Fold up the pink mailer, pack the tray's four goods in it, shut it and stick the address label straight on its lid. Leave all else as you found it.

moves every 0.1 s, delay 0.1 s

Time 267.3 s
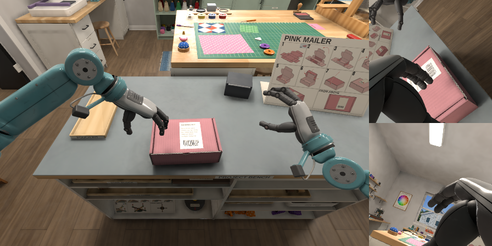C548 R562584339450542576503413550077t515501624i521593626m504593626e630568238 L470594327493600500400493493078t515500625i521406626m504406625e398565287 E500548

L458482499
L474489499
L491496500
L499500500
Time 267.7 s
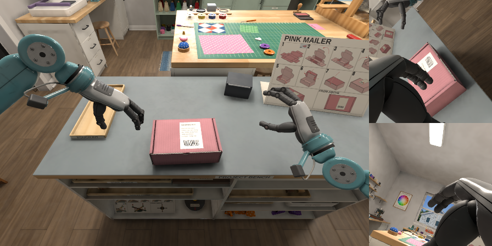C548 R562584339450542576503413550077t515501624i521593626m504593626e630568238 L456588327493600499400493493078t515500625i521406626m504407625e389561280 E500548

hold
hold
hold
hold
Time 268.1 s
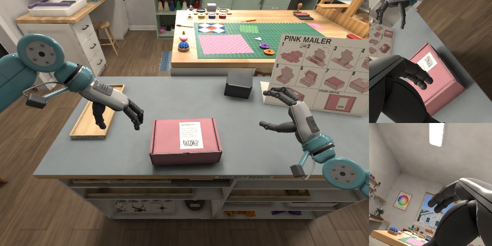C548 R562584339450542576503413550077t515501624i521593626m504593626e630568238 L456588327493600499400493493078t515500625i521406626m504407625e389561280 E500548

hold
hold
hold
hold
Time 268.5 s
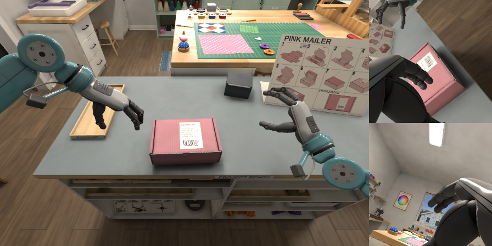C548 R562584339450542576503413550077t515501624i521593626m504593626e630568238 L456588327493600499400493493078t515500625i521406626m504407625e389561280 E500548

done
